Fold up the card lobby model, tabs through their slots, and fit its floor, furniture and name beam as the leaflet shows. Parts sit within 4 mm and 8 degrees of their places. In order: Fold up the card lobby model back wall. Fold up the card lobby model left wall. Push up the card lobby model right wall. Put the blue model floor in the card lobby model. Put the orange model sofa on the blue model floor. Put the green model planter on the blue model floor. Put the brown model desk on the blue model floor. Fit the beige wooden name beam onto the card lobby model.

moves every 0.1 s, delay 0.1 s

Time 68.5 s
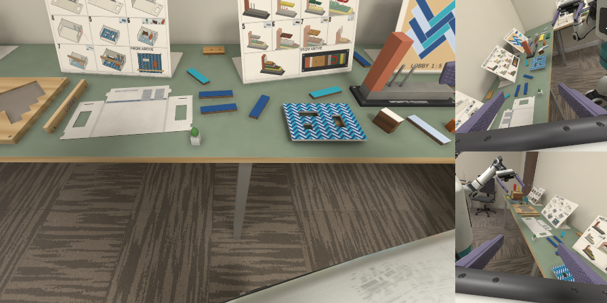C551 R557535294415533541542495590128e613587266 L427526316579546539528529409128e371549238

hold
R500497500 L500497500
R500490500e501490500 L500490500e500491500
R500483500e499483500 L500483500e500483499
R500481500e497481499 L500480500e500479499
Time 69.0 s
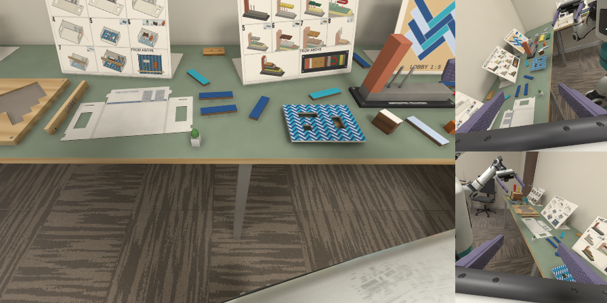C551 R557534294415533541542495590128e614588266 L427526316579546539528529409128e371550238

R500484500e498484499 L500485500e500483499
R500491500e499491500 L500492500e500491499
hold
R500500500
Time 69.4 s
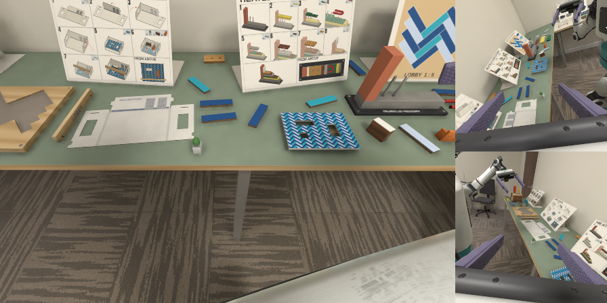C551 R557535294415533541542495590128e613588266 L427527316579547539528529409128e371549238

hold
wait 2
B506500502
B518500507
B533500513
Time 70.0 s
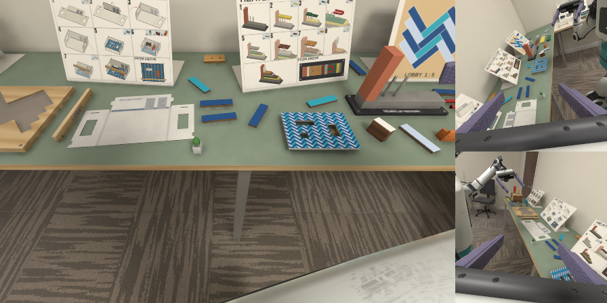C550 R557535294415533541542495590128e613588267 L427526316579546539528529409128e371549238

B546501518
B553501521
B554501521
B549501519
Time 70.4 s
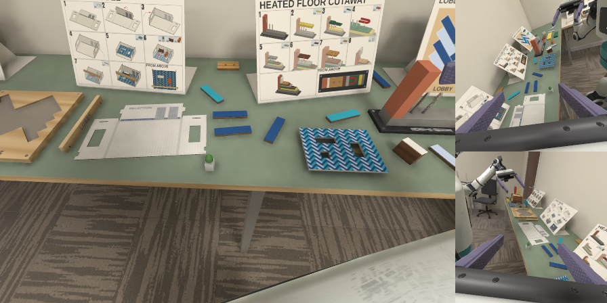C551 R557535294415533541543495590128e613588266 L427526316579546539528529409128e371549238

B540501516
B526500511
hold
hold
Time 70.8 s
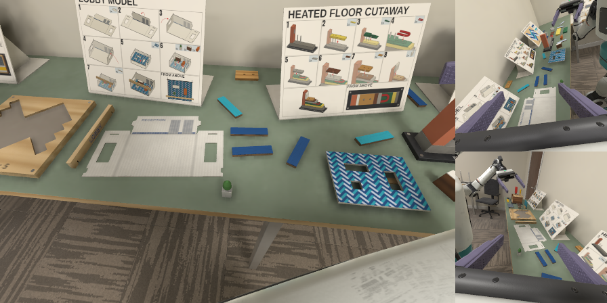C551 R557535294415534541542496591128e613587266 L427527316580546539528529408128e371549237

hold
hold
hold
hold
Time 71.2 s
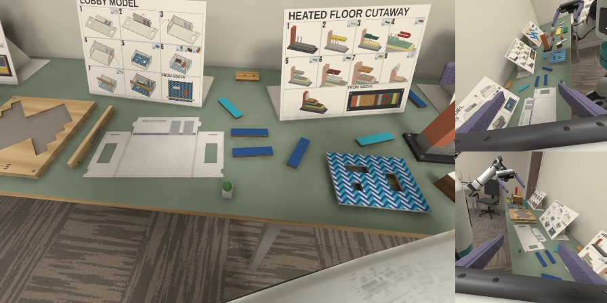C551 R557535294415534541542495590128e613587266 L427526316579546539528529409128e371549238

hold
R493507514499499498460e503502489 L506513503497495500460
R486514529499497497460e507501478 L512527506495489501460
R482518538498496496460e510497481 L515535508494486501460
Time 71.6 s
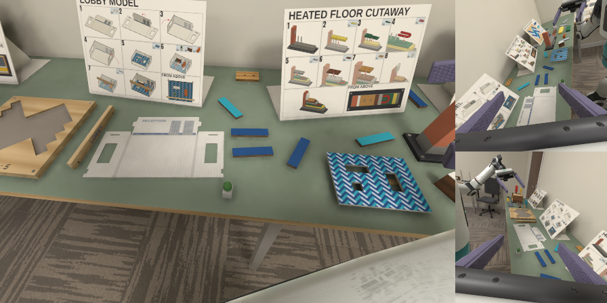C551 R554537298415535540541495591128e614588264 L429530317577548542533527409128e371550236

R480520543498496496500e508493494 L516537509493484501500
R478522545499497496460e506491504 L516537509493484500500
R476523544499497496480 L515536508493485500460
R474523543499497495500 L514535508492485501468
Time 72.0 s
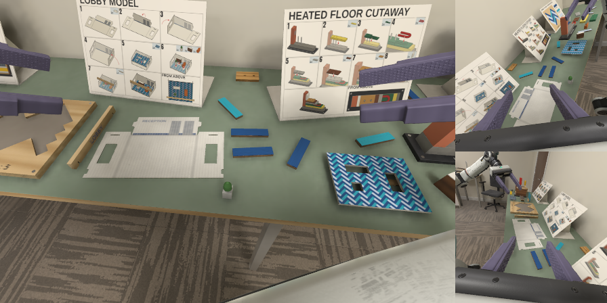C551 R545546316415542532534496594070e617585261 L436547321565554554553518417078e369553228

R472523542498497495500 L514535508492484501500
R470523540498496495500 L515535508493484501500
R469523538499496495500e500478532 L515536508493485501500
R467524537499497495500e490486537 L515536508493485501500
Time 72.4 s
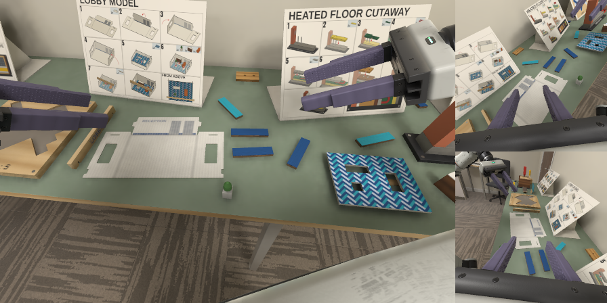C551 R532557334417550524526497596070e622574270 L442563325550561561571510431056e370555228

R465524535498497495500 L515536508492484501500
R464523533498497496500 L515536508493484501500
R462523532499496496500 L514536509493484501500
R460524530499496495500 L515537508493484500500
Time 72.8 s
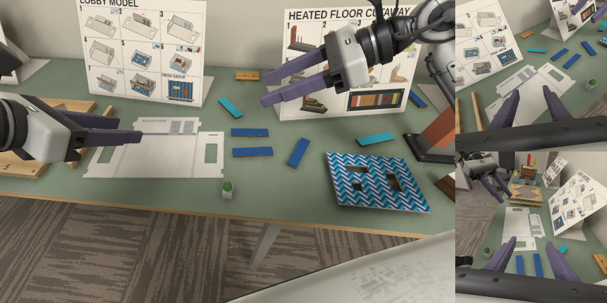C551 R517567348419557517520499598070e614570287 L449579328534569564586505449056e374561237

R458524528499496495500 L515538508493484500500
R457523525498496495500 L513538507493484501500
R456523523498496495500 L510537506493485501500
R454523521499497495500 L505532503494487501500
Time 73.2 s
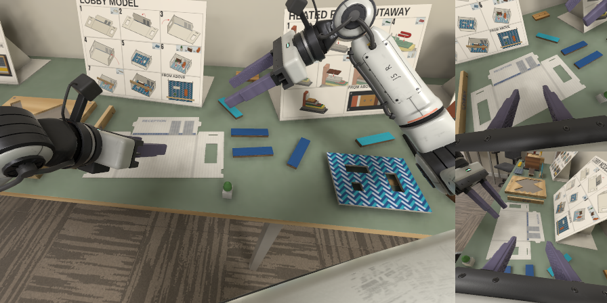C551 R498577360423563509512501599070e596572303 L455595332519576562596501471056e384570249

R453523519499497495500 L501524501495490501500
R452522516499496495500 L500512500497494500500
R452522515498496495500 L500504500
R454525513498496495500
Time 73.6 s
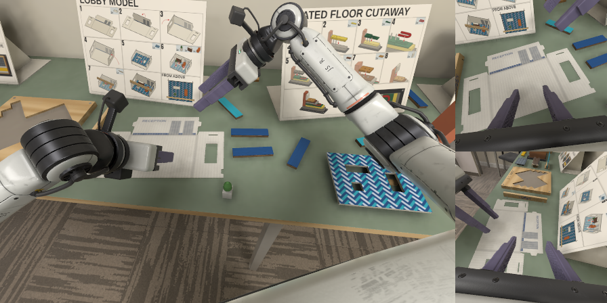C551 R478588367428569502505503600070e575570312 L456604333510580559599500483056e390575253

R459528511499497495500
R473528507500497496500
R488525504500498497500
R497515502
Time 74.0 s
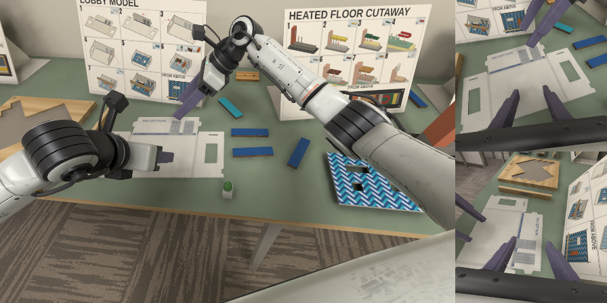C551 R464599371432574496500505600070e556565316 L456604333510580559599500483056e390575253

hold
R500500500500500500500
hold
hold
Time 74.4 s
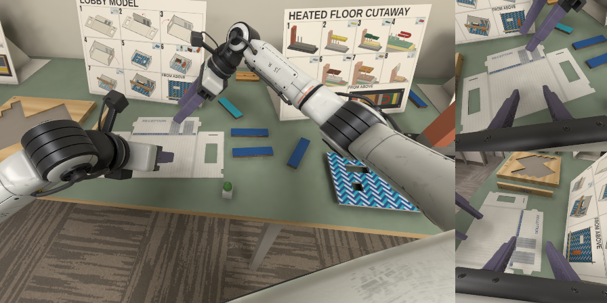C551 R463602372433574496500505600070e554565316 L456604333510580559599500483056e390575253

L500510500
L501518500
L501518500
L500512500
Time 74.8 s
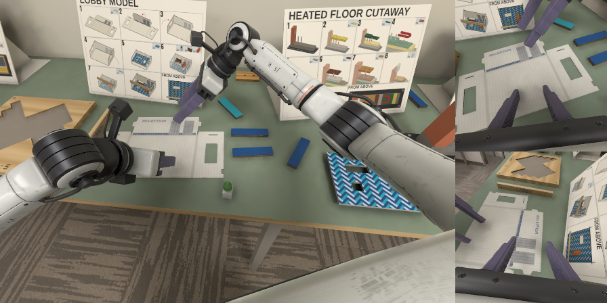C551 R463602372433574496500505600070e554565316 L456609333510580559599500483056e390577252

L500509500
L500506500
L500506500
L500508500
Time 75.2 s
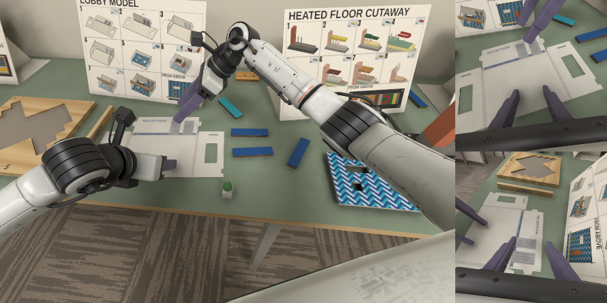C551 R463602372433574496500505600070e554565316 L456612333510579560599500483056e390578250

L500509500
L500510500
hold
hold
R500513502
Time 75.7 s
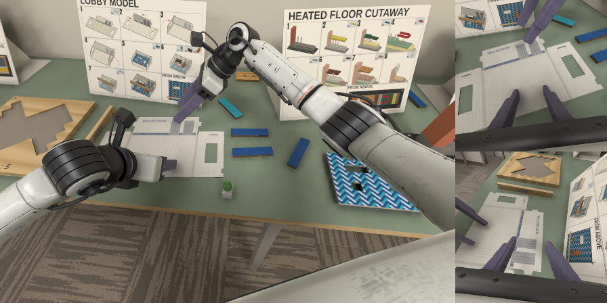C551 R463602372433574496500505600070e554565317 L456612333510579561599500483056e390579250

R500525503
R500524502
R500516501
R500510501
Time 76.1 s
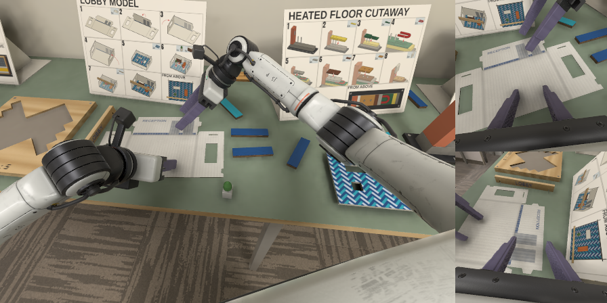C551 R463610372433574496500505600070e553568315 L456612333510579561599500483056e390579250

R500506499
R500504497
R501502495
R500502495
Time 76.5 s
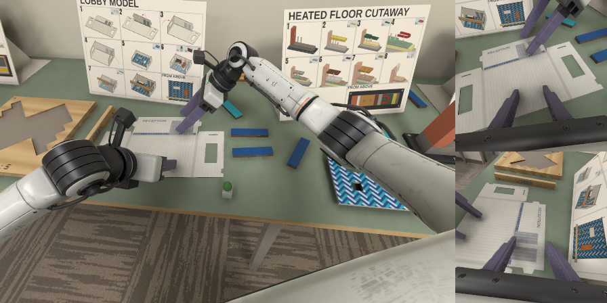C551 R463612371433574496500505600070e554569315 L456612333510579561599500483056e390579250

R500500497
R500496497
R500492497
R499490496 L500510500
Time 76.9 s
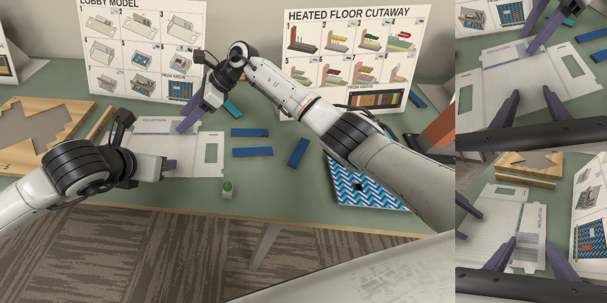C551 R463610371433574497500504600071e555570314 L456612333511579561598500483056e390578250

R499489495
R499488494
R500488493
R499489492
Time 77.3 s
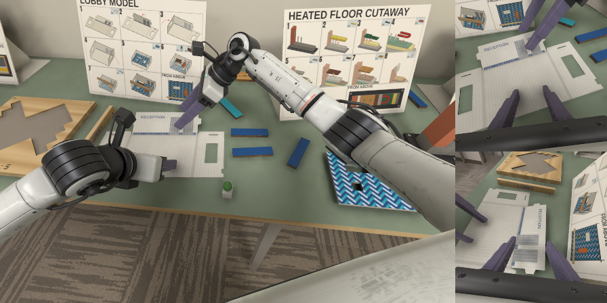C551 R463605370433574497500504600072e556568315 L456612333511579561598500483056e390578250

R499491493e500501500
R499503502e493500500
R499517511
R499522511
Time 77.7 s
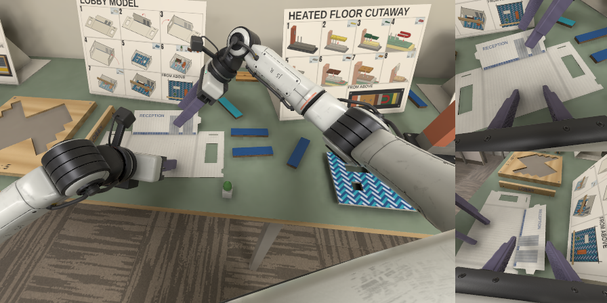C551 R463604370433574497500505600070e556568315 L456612333511579561598500483056e390578250

R500521506
R500514500
R500506496
R500500496
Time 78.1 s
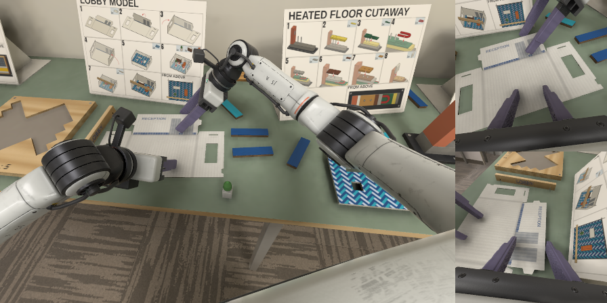C551 R463611371433574496499505600070e553569315 L456612333511579561598500483056e390578250

R500495497
R500489495
R500483492
R500480488501499499500
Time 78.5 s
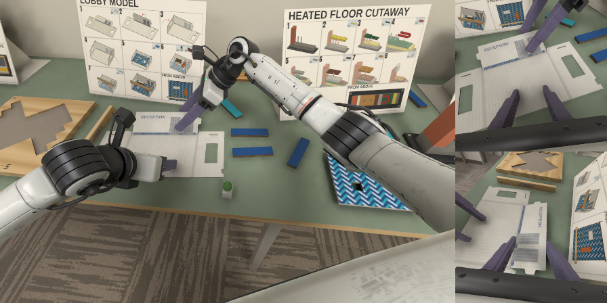C551 R463607370433574497500504600071e555569315 L456612333511579561598500483056e390578250

R500480485
R500483482501499500500
R500488481
R500498483501500500500
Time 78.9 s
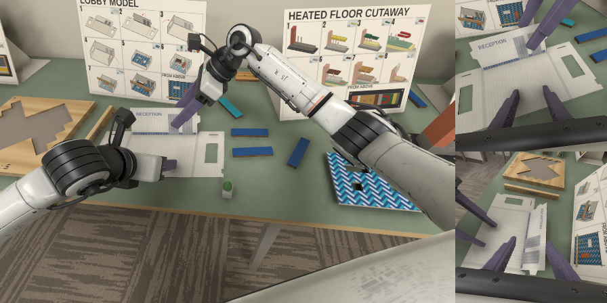C551 R463598363433574499500501600071e560569315 L456612333511579561598500483056e390578250

R500506487501500500500
R500507492
hold
hold
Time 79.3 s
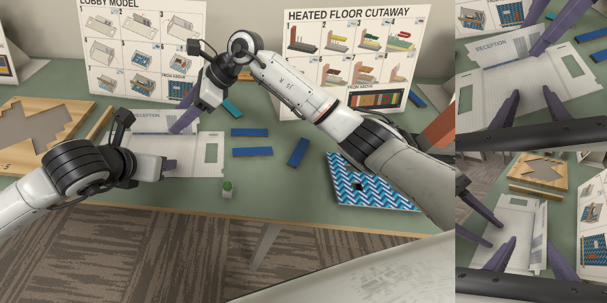C551 R463599359433574501500499600071e564572313 L456612333511579561598500483056e390578250

hold
R499502501500499500460
R499503501500499500460
R499503502500500500460
R500503502500500500460
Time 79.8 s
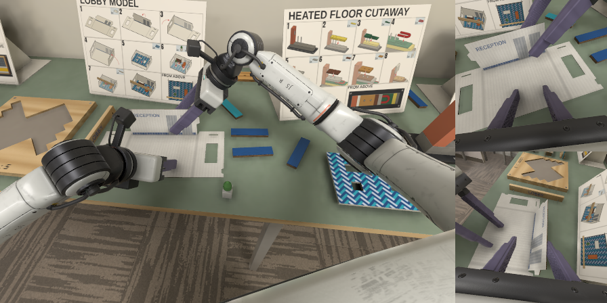C551 R463599359433574500499499600058e564572313 L456612333511579561598500483056e390578250

R500503503500500500464
R500502503
R500502501
hold
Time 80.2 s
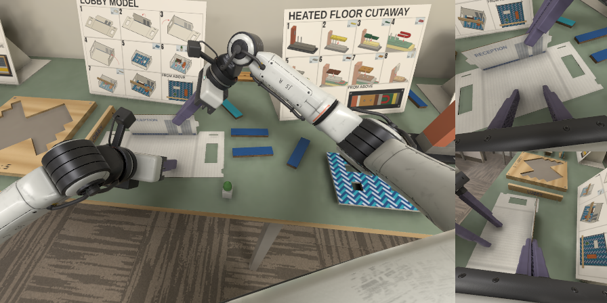C551 R463600360433574501500499600001e564572313 L456612333511579561598500483056e390578250

hold
L496494500499498500478
L491478501500496500500
L481463504502496500500
L471461504502496500500
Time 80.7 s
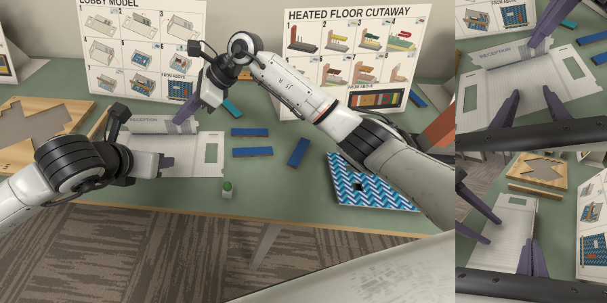C551 R463600359433574500500499600001e564572313 L455607333509579561599500485056e390577251

L460469506502496500500
L453481507502495500500
L449492507503495500500
L448501508503495500500
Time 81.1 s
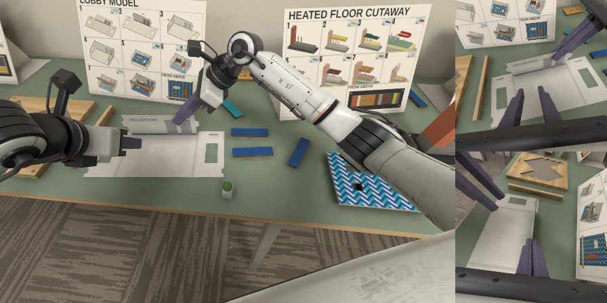C551 R463600360433574500500499600001e564572313 L438594335505577564600500492034e382569246

L450513508503496500500
L456522506502496500500e487495470
L466522504502497500500
L478517503502498500500
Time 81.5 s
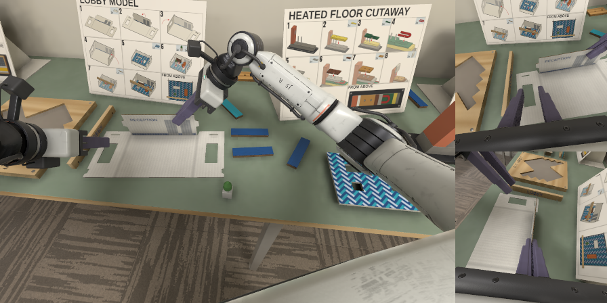C551 R463600360433574500499499600001e564572313 L417598338501574567600500498034e375566233

L489510502
L497503501500499500500
hold
hold
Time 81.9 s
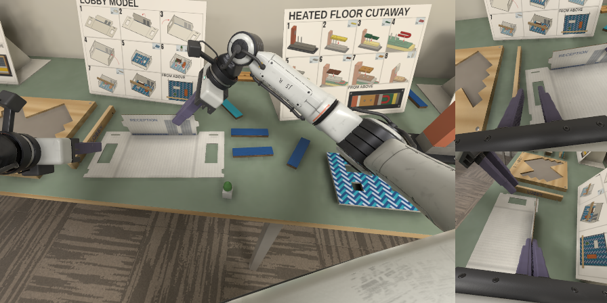C551 R463600360433574500499499600001e564572313 L410603339500573568600500500034e374566229

hold
L500511500
L499520500
L498520500
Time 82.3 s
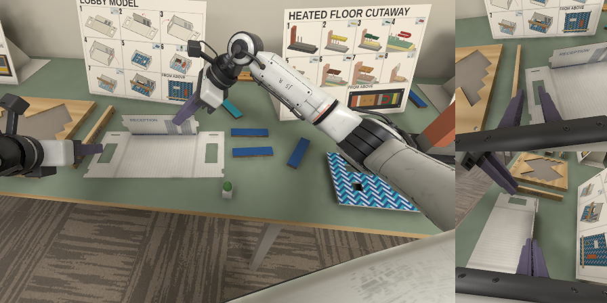C551 R463600360433574500499499600001e564572313 L410606339499573568600500501034e374567229

L499514500
L501510500
L503506500
L505503500
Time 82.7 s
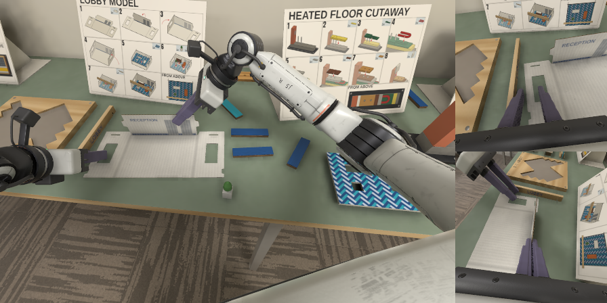C551 R463600360433574500499499600001e564572313 L410612339500573568600500501034e375569227

L507502500
L507501500
L506500500
L505496500
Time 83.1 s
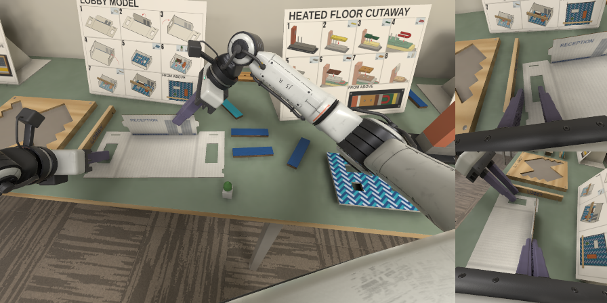C551 R464600360433574500499499600001e564572313 L412612339498573568600501501034e375570228

L505492501
L505489501
L505487501
L506487501
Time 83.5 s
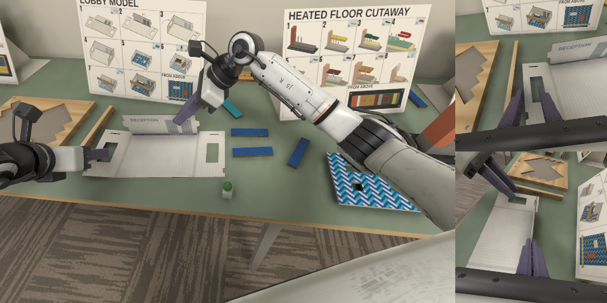C551 R464600360433574500499499600001e564572313 L412608339498573568600501501035e375570229

L507487501
L509487501
L508490501
L498503501
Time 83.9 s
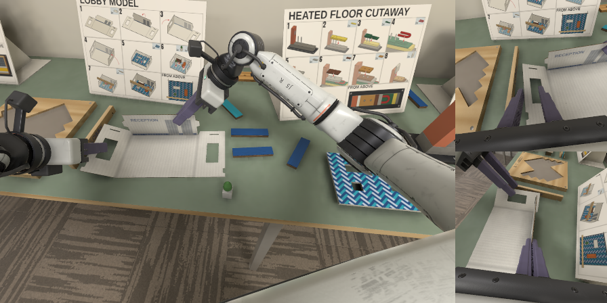C551 R464600360433574500499499600001e564572313 L414603339498573568600501502035e375568231

L487515501
L487521500
L494520500
L503513500
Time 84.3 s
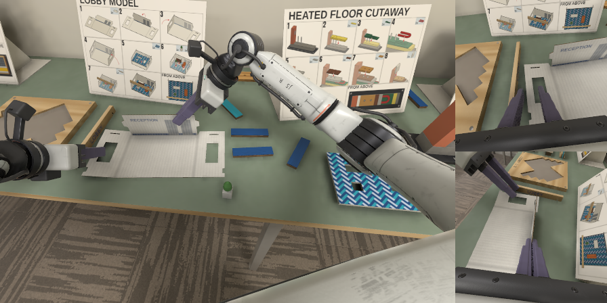C551 R464600360433574500499499600001e564572313 L410609339499573568600500501034e375569228

L507505500
L506499500
L505495500
L507488500
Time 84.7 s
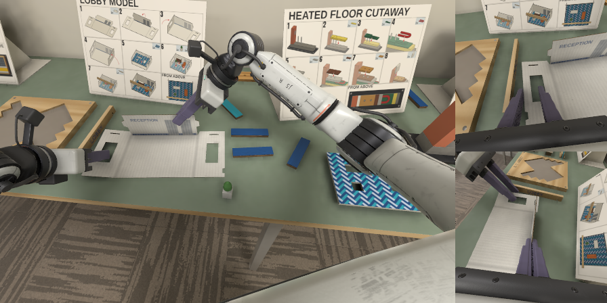C551 R464600360433574500499499600001e564572313 L412611339499573568600501501035e376570228

L509481500
L513478500
L516479501
L519482501e502496514
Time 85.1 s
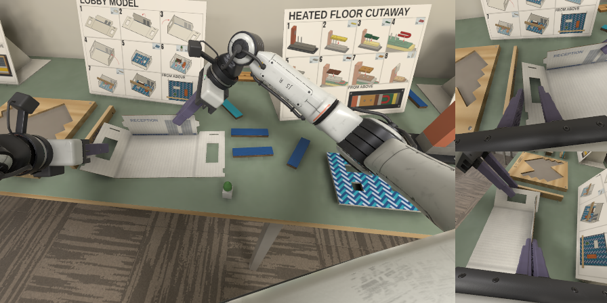C551 R464600360433574500499499600001e564572313 L415603339498573568600501501035e376569231

L521487501
L524496500
L523502500
L515503501
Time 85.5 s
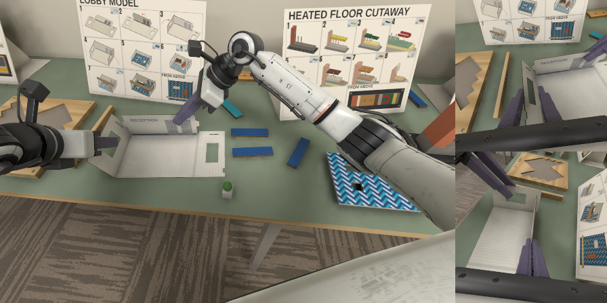C551 R464600360433574500499499600001e564572313 L424598339499573568600500501034e378569237

L506501501
hold
L500500500
L500500500500500500466
L500501500
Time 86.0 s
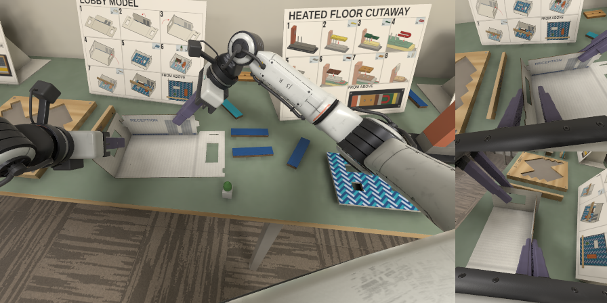C551 R464600360433574500499499600001e564572313 L427599339499573568600500501034e379571239

L500502500500500501500
L501503500500501502500
L501503500
hold
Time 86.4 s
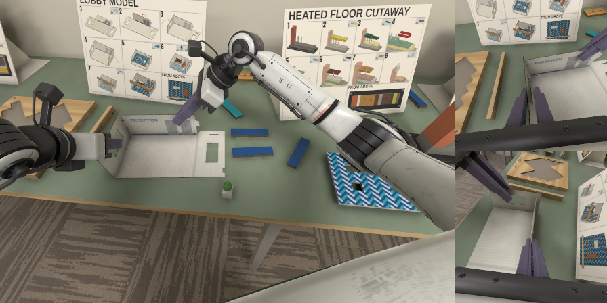C551 R464600360433574500499499600001e564572313 L427600339498573568600502500007e379571240

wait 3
R500500500500500500500
L500501500500500501500
hold
hold
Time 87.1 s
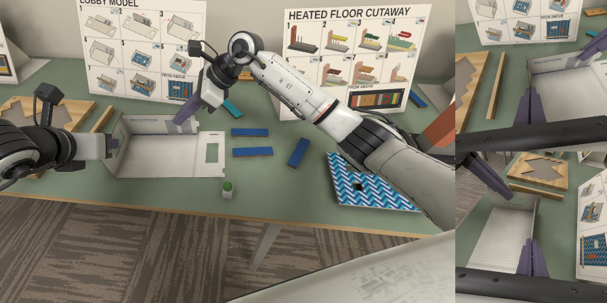C551 R464600359433574500499499600001e564572313 L427600339498573568600502501002e380571240

R500500500500500500533
hold
hold
hold
hold
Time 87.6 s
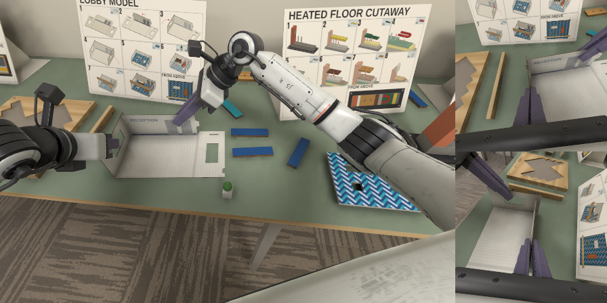C551 R464600359433574500499499600018e564572313 L427600339498573568600502501001e380571240

hold
R500497501500503500500
R499488501499511499500
R500480501499517499500
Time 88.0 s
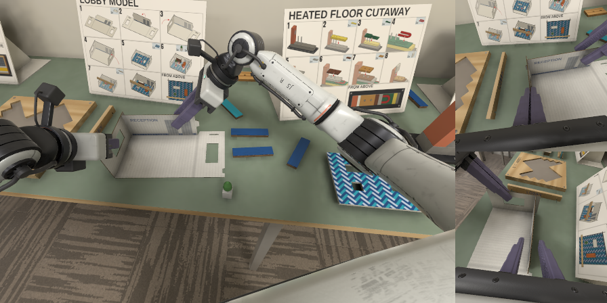C551 R464599360433574502503500600034e564572313 L427600339498573568600502501001e380571240

R502476500499519499500
R506478500499519499500
R508481499499519499500
R511485497499519499500
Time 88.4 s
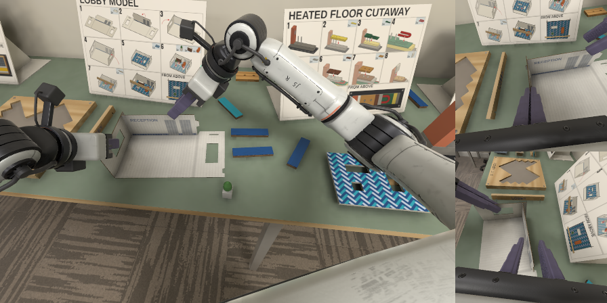C551 R465589359437575520531501595034e567570314 L427600339498573568600502501001e380571240

R515487495498519499500
R518490493498518499500
R520494493499518499500
R521498492499519499500
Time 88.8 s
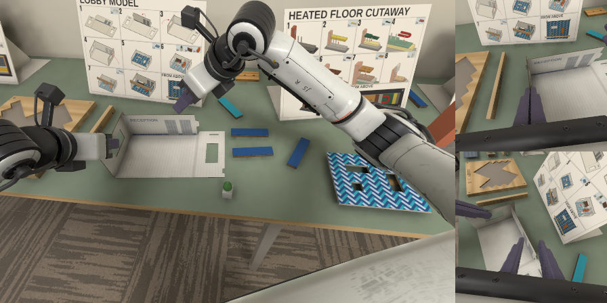C551 R472583357446576536557502582034e570569314 L427600339498573568600502501001e380571240

R522500492498519499500e502505497
R521501493498519499500
R516503494499519498500
R512506495499519498500e495495504
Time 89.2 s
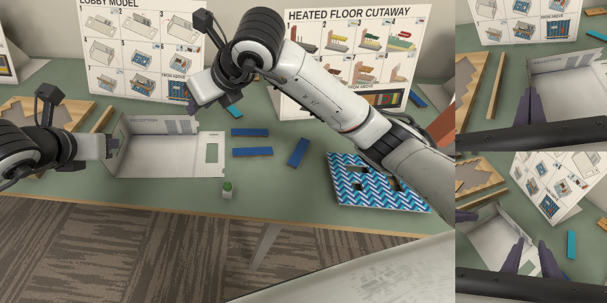C551 R482583354460578548578502562034e572571312 L427600339498573568600502501001e380571240

R511510496498519499500e499488506
R512515497498519499500e501486506
R512520496499519499500e500487506
R513524495499518499500e498491504
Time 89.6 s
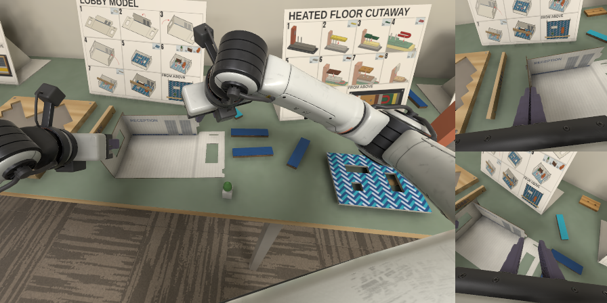C551 R487589352476579556593502537034e571568314 L427600339498573568600502501001e380571240

R513526496498519499500e496492504
R511526496498518499500e493492504
R509523496499517499500e490493504
R507517497499514499500e491495503
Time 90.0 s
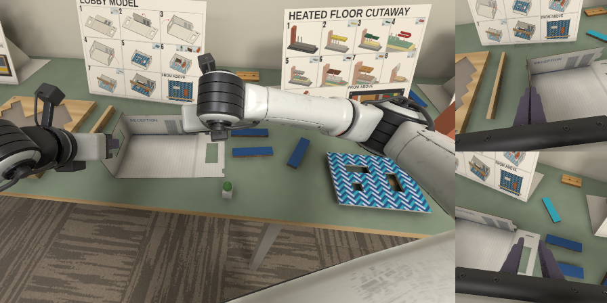C551 R492600350494580559600501510034e570564316 L427600339498573568600502501001e380571240

R504508499
hold
hold
R499500500500500500500
hold
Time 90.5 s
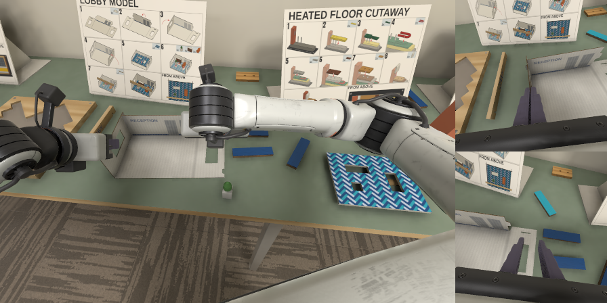C551 R494603349500581559600500501034e567563317 L427600339498573568600502501001e380571240

R500505500
R502515500500499500500e506499500
R503521500e508495501
R502518500e506495501
